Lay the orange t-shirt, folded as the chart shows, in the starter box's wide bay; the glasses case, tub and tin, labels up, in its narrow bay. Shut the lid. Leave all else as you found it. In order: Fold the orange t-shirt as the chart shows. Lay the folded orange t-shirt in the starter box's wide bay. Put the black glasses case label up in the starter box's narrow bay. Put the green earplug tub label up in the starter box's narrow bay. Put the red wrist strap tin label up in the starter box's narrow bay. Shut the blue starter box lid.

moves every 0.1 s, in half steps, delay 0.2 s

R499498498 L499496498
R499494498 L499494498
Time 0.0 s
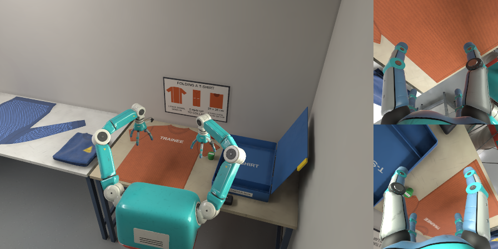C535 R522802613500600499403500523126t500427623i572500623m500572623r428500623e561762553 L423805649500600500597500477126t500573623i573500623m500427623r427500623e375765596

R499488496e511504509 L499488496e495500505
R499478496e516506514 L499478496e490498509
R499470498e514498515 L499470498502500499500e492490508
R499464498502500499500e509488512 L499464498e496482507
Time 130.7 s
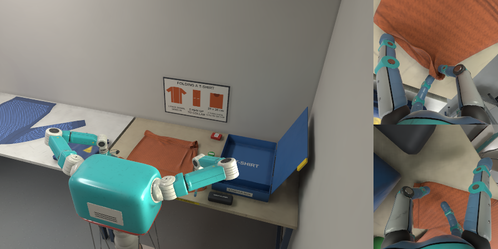C535 R516856588500600500405500532034t500476623i591500613m500524623r406500610e550767533 L359857638500600500581500442025t500520623i593500611m500482622r407500611e295779617

Lt500498500r498500498
Lr498500498
Lr496500496
R500496500t500495500m500505500 L500496500t500504500m500496500
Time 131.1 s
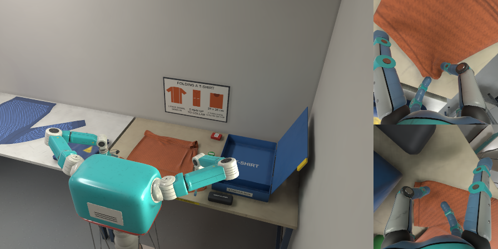C535 R516855588500600500405500532034t500476623i591500613m500524623r406500610e550767533 L359857638500600500581500442029t500521623i596500608m500479623r408500613e295779617

R500490500t500487500m500514500 L500490500t500513500m500487500
R497482499t500480500m500521500 L499482498t500521500m500480500
R494472500t500475500m500526500 L499468498t500525500m500474500
R492462501t500474500m500528500 L499458498t500526500m500472500
R490456501t500472500m500529500 L499452498t500527500m500471500
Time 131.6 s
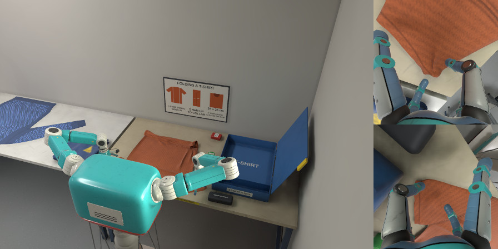C535 R516852589500600500405500532073t500456623i591500613m500542623r406500610e550766533 L359853638500600500582500442067t500541623i596500608m500461624r408500612e294777617

R486454502t500480500m500522500 L499452498t500524499m500475499
R481460506504496499500 L504460499503492497500
R480470511506492498500t500496499m500504499 L509470503507482496500
R476474518509490495500 L519474506509478495500t500502500
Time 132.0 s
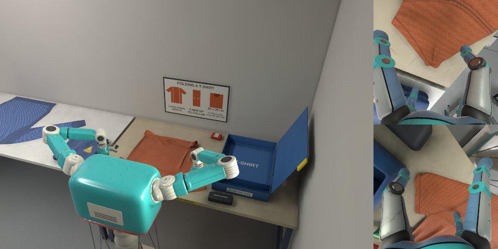C535 R513843589500600501405500531126t500429624i591500613m500571624r406500610e550763532 L359845638500600500582500443125t500569623i596500608m500432624r408500612e293773616

R475476527511488494500 L526476508510478492500
R473480534511488494500 L533478512510478492500
R473480540513488494500 L541478516508478493500t500499500
R474482549513486494500e483492539 L546480519509480495500
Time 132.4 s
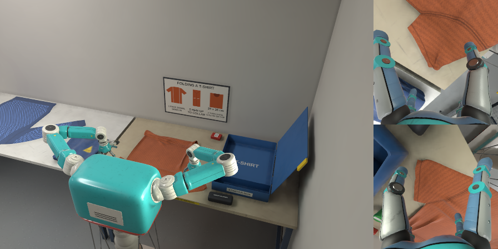C535 R508838595504600509403502522126t500427623i591500613m500572623r406500610e548761536 L365839641505599509591499459126t500573623i596500608m500427623r408500612e294772616

R473484551513486494500 L549482520511480494500
R471486552513488494500 L551484521510478492500
R471488552513488494500 L553486521510478492500
R473490551511486494500 L553488521509478495500e549500528
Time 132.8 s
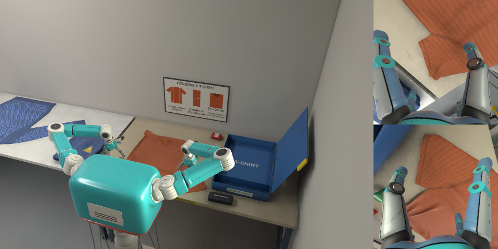C535 R502835605507598518401504514126t500427623i591500613m500572623r406500610e545760543 L375836645507599516596497472126t500572623i596500608m500427623r408500612e300773621

R473492547511486494500 L552490523509478495500
R474494542512486492500 L549492522510478492500
R474498538513486489500 L545494517510480492500
R476498535513486489500 L541494516511482490500
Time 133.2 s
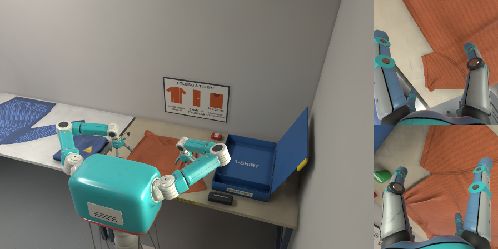C535 R496834618510596528400509503126t500427623i591500613m500573623r406500610e540760554 L388834651509597524599493491126t500572623i596500608m500427623r408500612e312774628

R478498535511486488500 L539496517513482487500
R476498535511486488500 L537498517512482486500
R476498535511486488500 L537500515512484486500
R477500533511484488500 L537502515513486487500
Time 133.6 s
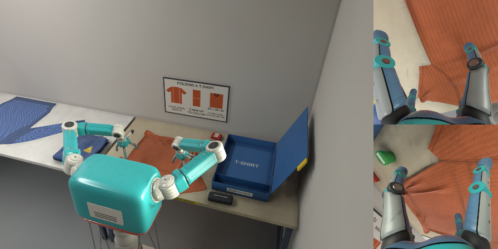C535 R491834625514592536402517494126t500427623i591500613m500573623r406500610e536761559 L396833655512594533599486503126t500572623i596500608m500427623r408500612e317775630

R479502532511484488500 L535502516513484487500
R479502532513486487500 L535502516512484486500
R477502533513486487500 L537504515512484486500
R477504533511486488500 L535504518514484485500
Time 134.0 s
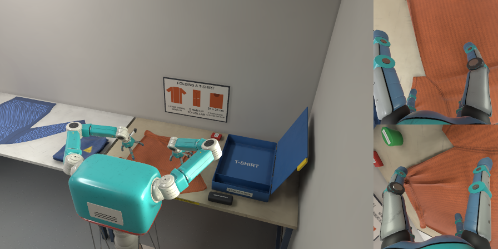C535 R487835634517587545405527485126t500427623i591500613m500573623r406500610e531763566 L404834659517589543596476513126t500572623i596500608m500427623r408500612e323779632

R481506532511486488500e474502523 L535506518515484487500
R480508530511486488500e476504523 L535506516513484487500e532518507
R480506528511486488500 L532508515512484486500e531516505
R482508523509486489500 L530506513511486488500e524518503
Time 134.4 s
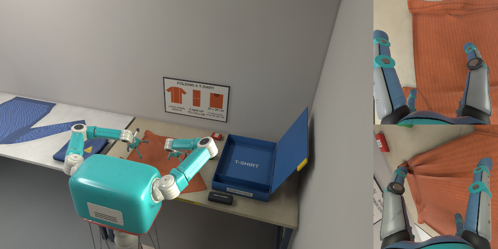C535 R481836642520581556411538477126t500427623i591500613m500573623r406500610e525764572 L413836664520581555590463523126t500572623i596500608m500427623r408500612e331784633

R487508519508490491500 L522508510508490491500
R490504514506494494500 L515504508506492494500
R494502506505496496500 L510502505505496496500
L504498501503498497500
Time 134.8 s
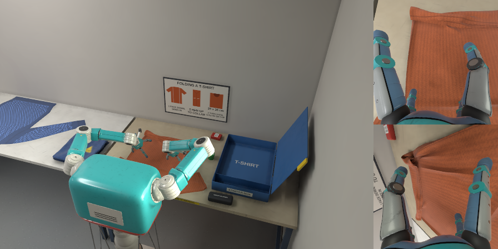C535 R478839647521576562415546472126t500427623i591500613m500573623r406500610e521767576 L418838667521576562585455528126t500572623i596500608m500427623r408500612e336788634

hold
R500496500 L499498498
hold
hold
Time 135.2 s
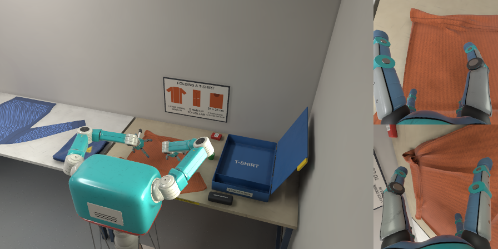C535 R478839647521575563416547472126t500427623i591500613m500573623r406500610e521767576 L419838667521575563584453528126t500572623i596500608m500427623r408500612e336789634

L499496498
B503500500
B514500500
B529500500
B541500501
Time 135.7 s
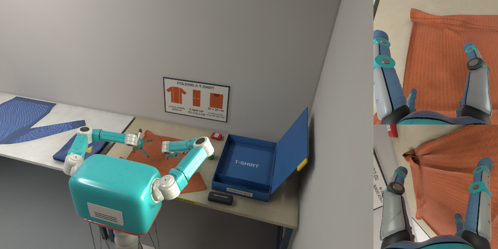C535 R478838648521575563416547472126t500427623i591500613m500573623r406500610e521767576 L419838667521575563584453528126t500572623i596500608m500427623r408500612e336789634

B549500501
B554500501
B555500501
B551500501
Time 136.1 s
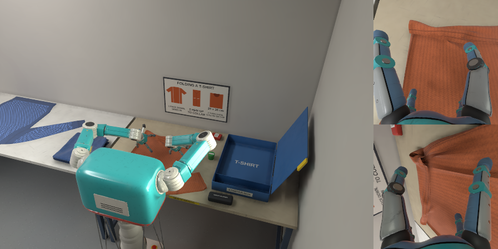C535 R485839667521575563416547472126t500427623i591500613m500573623r406500610e528767598 L425838687521575563584453528126t500572623i596500608m500427623r408500612e344789656

B542500502
B528500501
B513500500
hold
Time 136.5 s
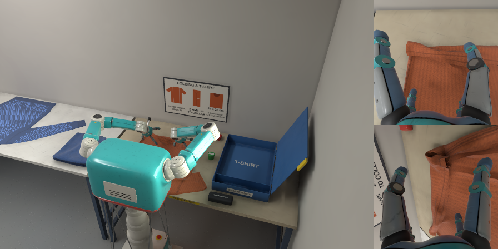C535 R491839687520575563416546472126t500427623i591500613m500573623r406500610e534767615 L431839706521575562584453529126t500572623i596500608m500427623r408500612e349789673

hold
hold
hold
hold
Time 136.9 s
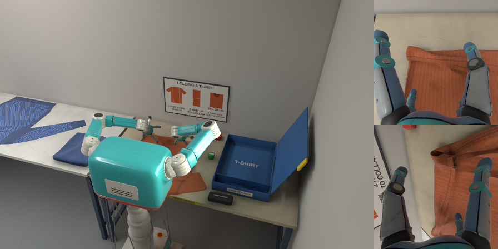C535 R491838688521575563416547472126t500427623i591500613m500573623r406500610e534767617 L432838707521575563584453528126t500572623i596500608m500427623r408500612e349789674

hold
hold
hold
R500502500 L501502502
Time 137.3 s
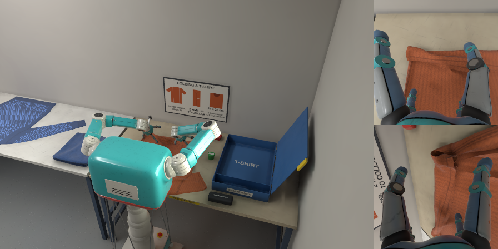C535 R491839688521575563416547472126t500427623i591500613m500573623r406500610e534767616 L432838707521575563584453528126t500572623i596500608m500427623r408500612e349789674

R501508502 L502508506
R502516508 L504516511
R501522510 L503522516
R501524510 L503526516
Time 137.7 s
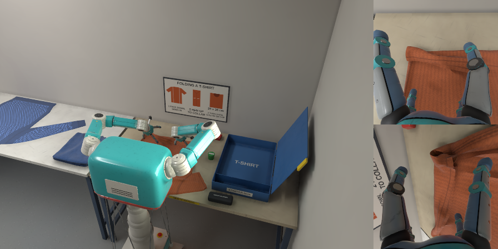C535 R491840688521575563416547472126t500427623i591500613m500573623r406500610e534768617 L432840708521575563584453528126t500572623i596500608m500427623r408500612e349789673

R501524510 L504526518
R503524510 L506524517
R503524510 L505522515
R502518508 L502518512
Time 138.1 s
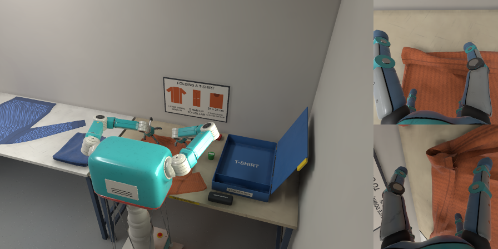C535 R492846691521575563416547472126t500427623i591500613m500573623r406500610e532773618 L433846713521575563584453529126t500572623i596500608m500427623r408500612e351793673

R501510504 L501512508
R500502500 L501504504
hold
hold
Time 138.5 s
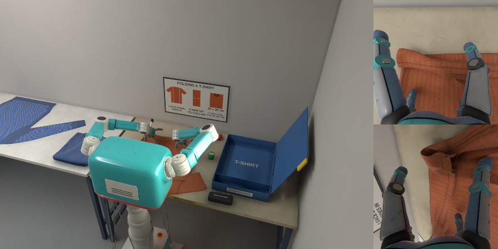C535 R492850693521575563416546472126t500427623i591500613m500573623r406500610e531776619 L434850715521575563584453528126t500572623i596500608m500427623r408500612e352795673

R498498501
hold
hold
L498496501
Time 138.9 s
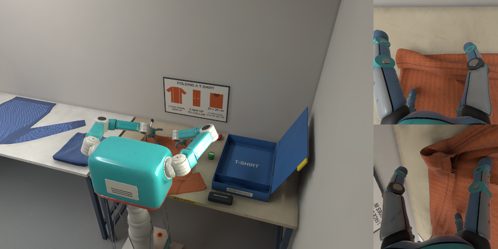C535 R492850693521575563416547472126t500427623i591500613m500573623r406500610e531776619 L434851715521575563584453528126t500572623i596500608m500427623r408500612e353795673

hold
R499496498
hold
hold
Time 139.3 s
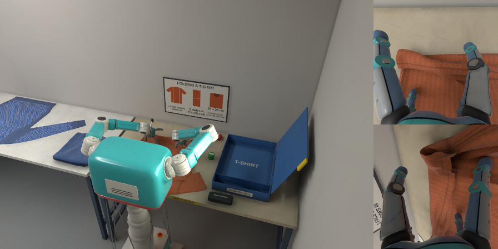C535 R492850693521575563416546472126t500427623i591500613m500573623r406500610e531776619 L434851716521575563584453528126t500572623i596500608m500427623r408500612e352795673

R501500502 L503502501
R502504506 L504504505
R502504506 L502504506
hold
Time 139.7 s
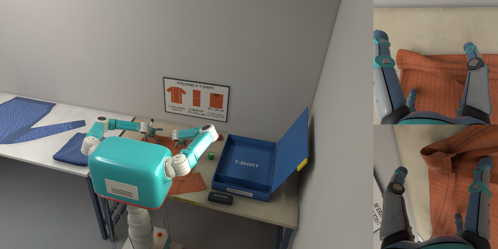C535 R492851693521575563416547472126t500427623i591500613m500573623r406500610e531776619 L434851716521575563584453528126t500572623i596500608m500427623r408500612e353796673

hold
hold
L499496498
hold
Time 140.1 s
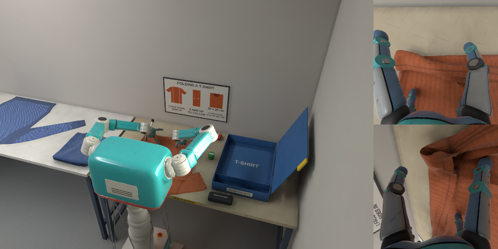C535 R492851694521575563416546472126t500427623i591500613m500573623r406500610e531777619 L434852717521575563584453528126t500572623i596500608m500427623r408500612e353796673

R500496500
hold
hold
hold
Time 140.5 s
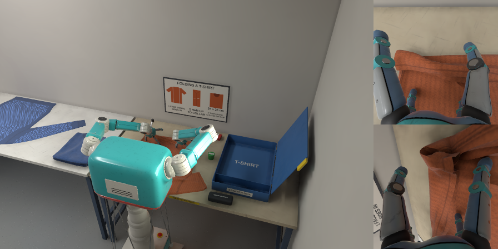C535 R492851694521575563416546472126t500427623i591500613m500573623r406500610e531777619 L434852717521575563584453528126t500572623i596500608m500427623r408500612e353796673

R501496502 L501496502
R504496505 L500496506
R506496511 L502496512
R509496514 L504496518
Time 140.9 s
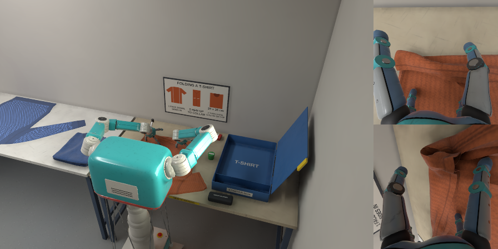C535 R493851695521575563416546472126t500427623i591500613m500573623r406500610e531777619 L434852717521575563584453528126t500572623i596500608m500427623r408500612e353796673

R511498520 L505496522
R514498523 L506498525
R514496525 L507498527
R512496525 L507496527
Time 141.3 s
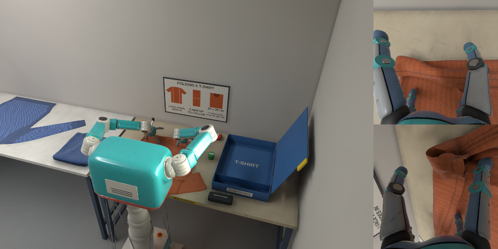C535 R495851699521575563416546472126t500427623i591500613m500573623r406500610e530777620 L435852722521575563584453528126t500572623i596500608m500427623r408500612e355796673

R512496524 L504496526
R514496523 L504496526r498500498
R514496525 L505496528
R514498525 L505496528r496500496
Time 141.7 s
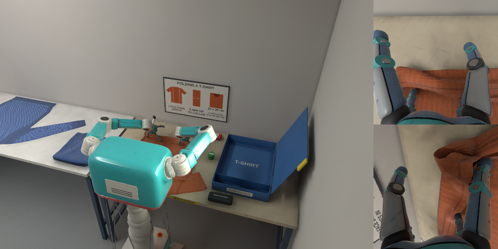C535 R498851705521575563416546472126t500427623i591500613m500573623r406500610e528778621 L436852728521575563584453529126t500572623i596500608m500427623r408500612e359796673

R512496524 L505496528
R512496524 L506496525
R513496521 L505496523
R510496518 L504496520
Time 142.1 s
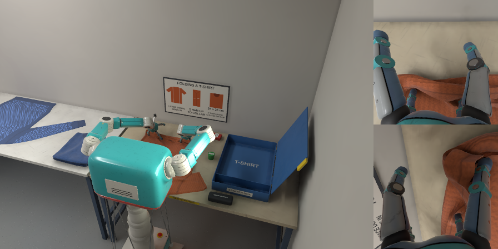C535 R500851710520575563416546472126t500427623i591500613m500573623r406500610e527780622 L437852734521575563584454528126t500572623i596500608m500427623r408500612e361796673

R506496513 L502496514
R504496507 L501496508
hold
hold
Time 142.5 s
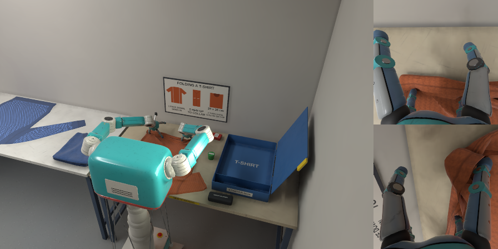C535 R503851714520575563416546472126t500427623i591500613m500573623r406500610e525781623 L438852739520575563584454528126t500572623i596500608m500427623r408500612e365796672

Lr498500498
hold
hold
Lr498500498
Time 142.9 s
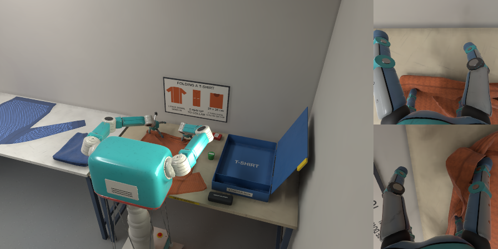C535 R503851715520575563416546472126t500427623i591500613m500573623r406500610e525781623 L438852739521575563584453528126t500572623i596500608m500427623r408500612e365796672

hold
R501496502 L500496500
R503496503 L499496504
R504498507 L502496508r496500497
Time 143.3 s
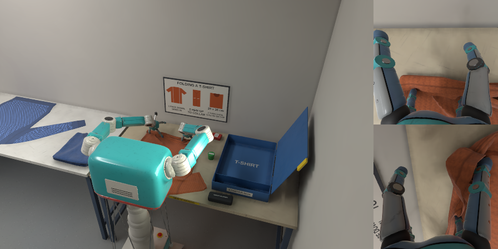C535 R503851715521575563416546472126t500427623i591500613m500573623r406500610e525781623 L438852739521575563584453528126t500572623i596500608m500427623r410500614e365796672

R508498510 L501496510
R509496514 L502496514
R509496516e485498507 L502496518r497500497
R512498517e485502507 L504496518r497500497
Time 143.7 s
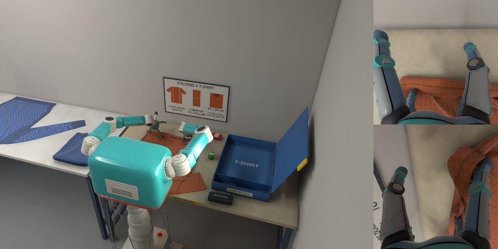C535 R504851716520575563416546472126t500427623i591500613m500573623r406500610e524782623 L439852741521575562584454528126t500572623i596500608m500427623r408500612e366796672

R514496518 L504496518
R512498517 L504496518r498500498
R512496517 L502496518
R512496517 L502496518
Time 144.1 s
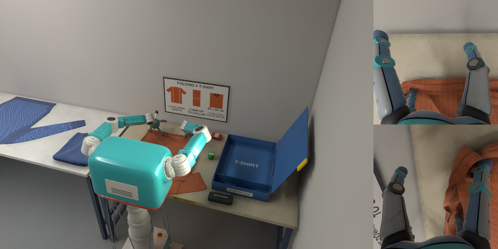C535 R508851721520575563416546472126t500427623i591500613m500573623r406500610e520783625 L439852746520575563584454528126t500572623i596500608m500427623r407500611e371796672

R512496517 L502496520502500499500r498500498
R512496519 L504496520
R512496519 L504496520r496500496
R512496517 L504496518
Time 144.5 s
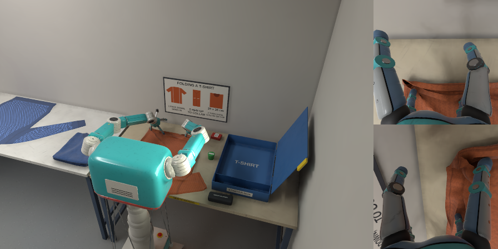C535 R510851725520575563416546472126t500427623i591500613m500573623r406500610e517786626 L440852750521575563584453528126t500572623i596500608m500427623r408500612e376796671

R512496519 L502494518
R512496519501500497500 L504494520
R512496517 L504496520
R511496515 L504494518
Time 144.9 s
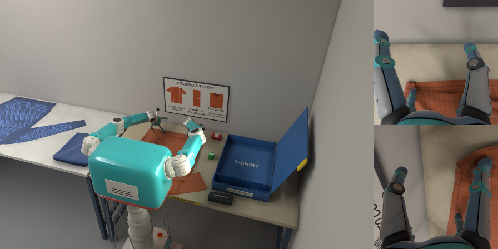C535 R513851729520575563416546472126t500427623i591500613m500573623r406500610e513789627 L441852754521575563584453528126t500572623i596500608m500427623r408500612e381796669

R508496510500500500500 L502494512
R504496507
R503496503e445518505
Re465510503 Le489500506
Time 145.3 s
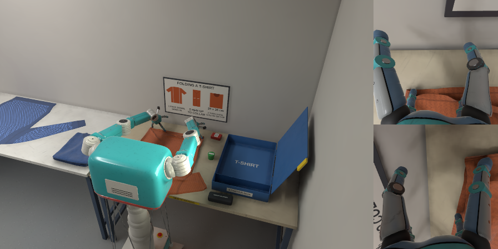C535 R515851733521575563416546472126t500427623i591500613m500573623r406500610e502794629 L441852758521575562584454528126t500572623i596500608m500427623r408500612e394795663

hold
R501496497 L499498496
hold
hold
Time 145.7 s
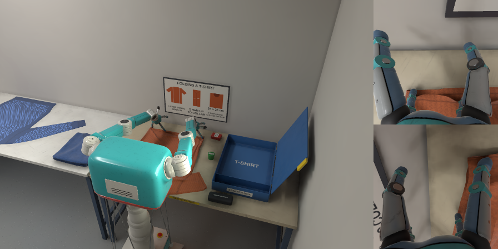C535 R516851734521575563416546472126t500427623i591500613m500573623r406500610e497795629 L441852758521575563584454528126t500572623i596500608m500427623r408500612e394795664

L499496498
hold
R499494498t500510500i505500496m500491500r498500498 L499492498t500491500m500509500
R499488498t500513500m500487500e529488499 L499488496t500487500m500513500
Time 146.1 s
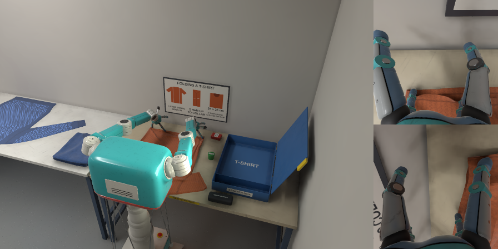C535 R516851734521575563416547472126t500427623i591500613m500573623r406500610e497795629 L441852758520575563584454528126t500572623i596500608m500427623r408500612e394796664

R499480496t500512500m500488500e549476497 L498482494t500488500m500512500
R500474494t500509500m500489500 L496478493t500492500m500511500
R497474490499502503500t500506500m500488500 L497474490498502501500t500494500m500512500
R496478489496506506500t500505500m500488500 L494478489495506504500t500495500m500512500
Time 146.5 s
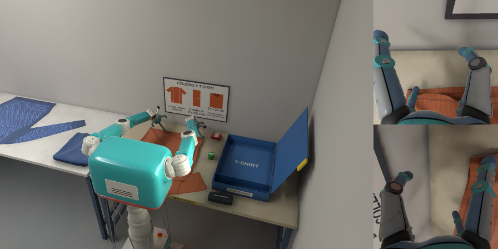C535 R515849734521575563416547472106t500440623i596500609m500560623r406500611e505791629 L441849758520575563584454528106t500559623i596500608m500440623r408500612e387794667

R498484486494508508500t500505500m500489500 L494484487494508506500t500495500m500511500
R499488484492510509500t500506500m500488500 L492488488492510509500t500494500m500512500
R498488482492512509500t500508500m500488500 L489488487493512511500t500492500m500512500
R498488482493512511500t500508500m500488500 L487486485493512511500t500492500m500512500
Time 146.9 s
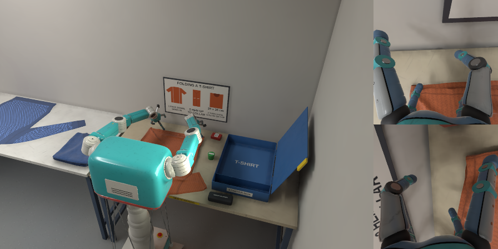C535 R515845731520578559413542475086t500447623i596500609m500546623r406500611e509787629 L440846756520578559587457526086t500553623i596500608m500454623r408500612e383792669

R501490479491510511500t500508500m500488500 L484488484490512509500t500492500m500512500
R503492476490510509500t500508500m500488500 L484490482490512509500t500493500m500512500
R503492476490512509500t500511500m500489500 L482492483493512511500t500489500m500511500
R501490477493512511500t500512500m500494500 L481492481493512511500t500488500m500506500
